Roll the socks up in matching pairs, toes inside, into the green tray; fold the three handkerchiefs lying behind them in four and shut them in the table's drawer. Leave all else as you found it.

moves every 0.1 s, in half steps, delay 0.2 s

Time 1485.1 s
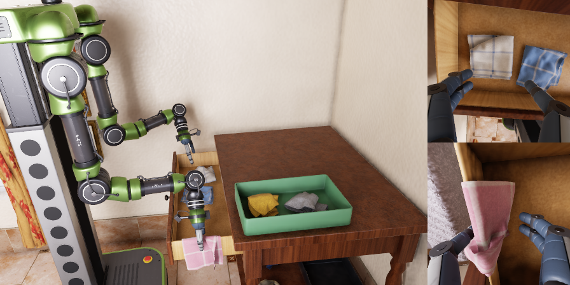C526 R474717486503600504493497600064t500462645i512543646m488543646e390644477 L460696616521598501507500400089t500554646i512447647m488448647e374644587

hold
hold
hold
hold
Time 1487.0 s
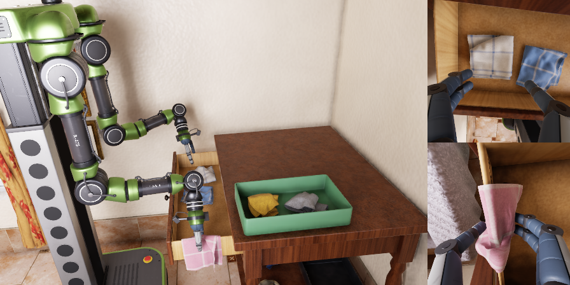C526 R473715481502600503493498600042t500471645i512530646m488530646e388644477 L460696616521598501507500400089t500554646i512447647m488448647e374644587

R490490497t500513497i500490498m500490498
R492490497t500501500i500498500m500498500
R494492497500500502500t500505499i500495499m500495499
Rt500509497i500492498m500492498
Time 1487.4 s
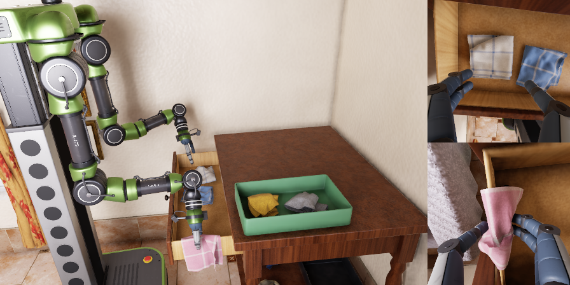C526 R472714480502600502493498600031t500477645i512525646m488525646e387644476 L460696616521598501507500400089t500554646i512447647m488448647e374644587

Rt500508498i500493499m500493499
R498498500t500503500i500497500m500497500
hold
Rt500499501i500501501m500501501
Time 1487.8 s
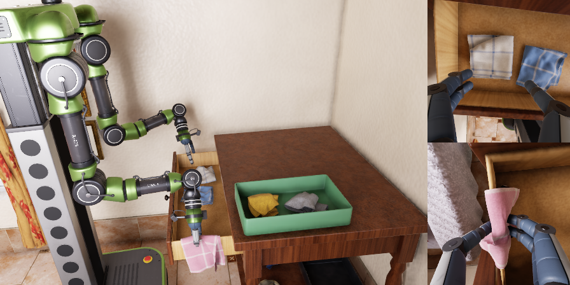C526 R471713480501600501493499600015t500485642i512517644m488517644e387644476 L460696616521598501507500400089t500554646i512447647m488448647e374644587

Rt500498501i500501501m500501501
Rt500498501i500501501m500501501
hold
Rt500499501
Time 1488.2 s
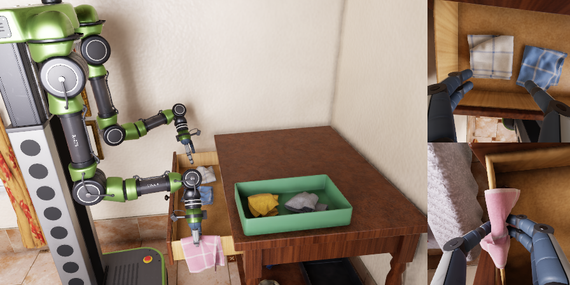C526 R471713480501600502493499600016t500484644i512517646m488517646e387644476 L460696616521598501507500400089t500554646i512447647m488448647e374644587

Ri500501500m500501500
hold
hold
hold
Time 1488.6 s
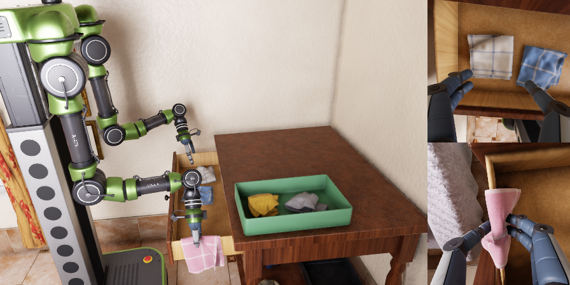C526 R471713480501600502493499600019t500482645i512518646m488518646e387644476 L460696616521598501507500400089t500554646i512447647m488448647e374644587

hold
hold
hold
hold
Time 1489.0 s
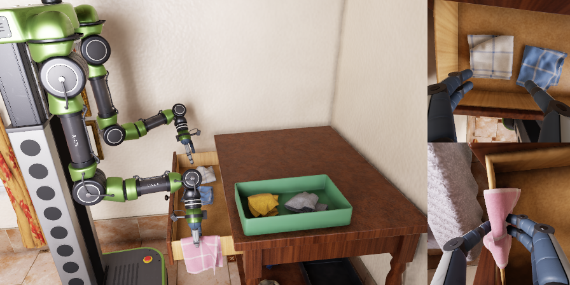C526 R471713480501600502493499600020t500482645i512519646m488519646e387644476 L460696616521598501507500400089t500554646i512447647m488448647e374644587

hold
hold
hold
Rt500499500
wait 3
R498500498
R499500494t500499500m500501500
R500500490t500494501i500505501m500506501
R500498488t500496501i500503501m500503501
R500498488t500492500i500508500m500507500
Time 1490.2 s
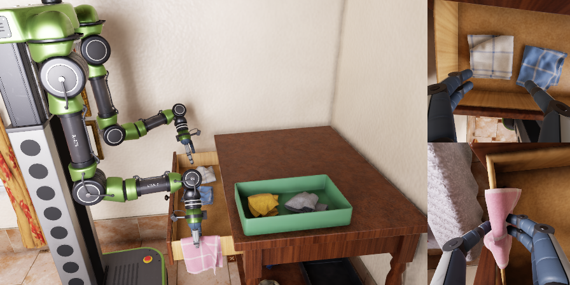C526 R471713480501600502493499600021t500481645i512519646m488519646e387644476 L460696616521598501507500400089t500554646i512447647m488448647e374644587

R500498488t500497500i500502500m500502500
R500498488t500492500i500508500m500508500
R500500488t500498500i500502500m500502500
R500500488t500493500i500508500m500508500
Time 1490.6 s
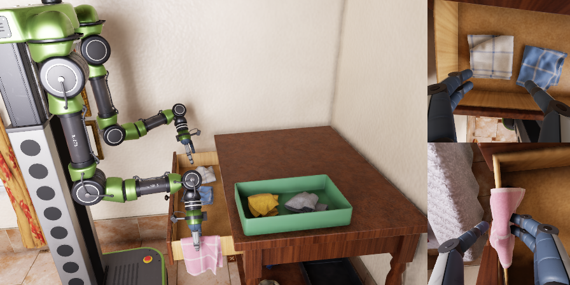C526 R471713478501600502493498600034t500474646i512525647m488525647e386644476 L460696616521598501507500400089t500554646i512447647m488448647e374644587

R500500488
R500498490
R499498492m500502500
hold
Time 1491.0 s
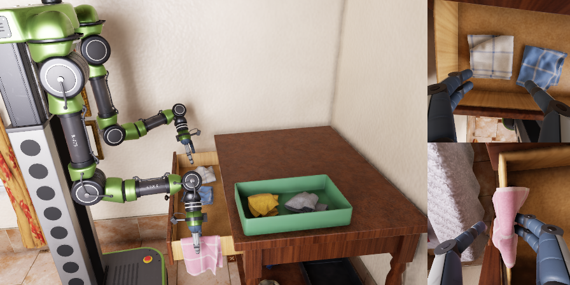C526 R471713476501600502493498600048t500467646i512532647m488532647e386644476 L460696616521598501507500400089t500554646i512447647m488448647e374644587

R499500496
hold
R499500496
hold
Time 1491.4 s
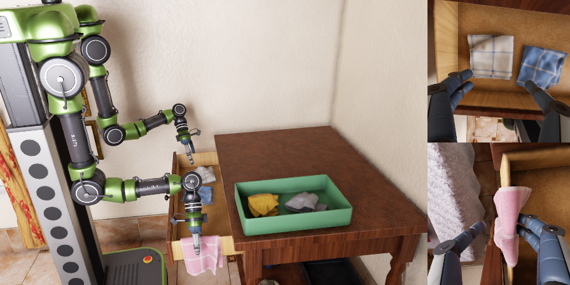C526 R471713475501600502493498600050t500466646i512533647m488533647e386644476 L460696616521598501507500400089t500554646i512447647m488448647e374644587

R499498496
hold
R499498496
hold
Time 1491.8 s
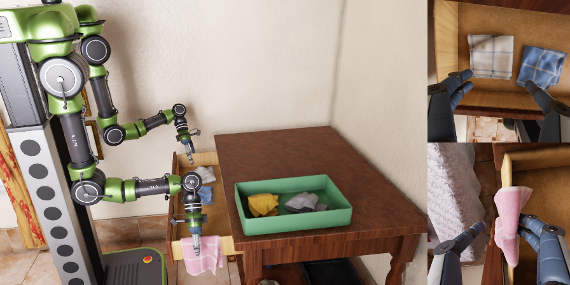C526 R471713475501600502493499600050t500466646i512533647m488533647e386644476 L460696616521598501507500400089t500554646i512447647m488448647e374644587

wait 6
R498500498
hold
R499502496
R499504496
R499506496
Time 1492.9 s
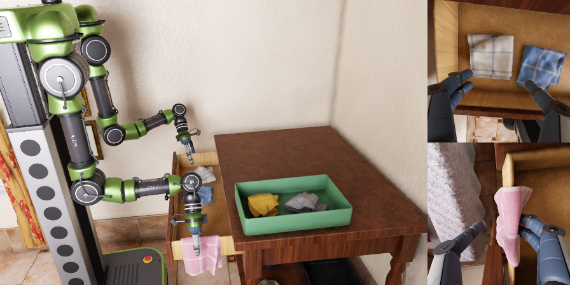C526 R471713474501600502493499600050t500466646i512533647m488533647e386644476 L460696616521598501507500400089t500554646i512447647m488448647e374644587

R498508498i500499500
R500512498
R500514498m500498500
R500514498i500498500
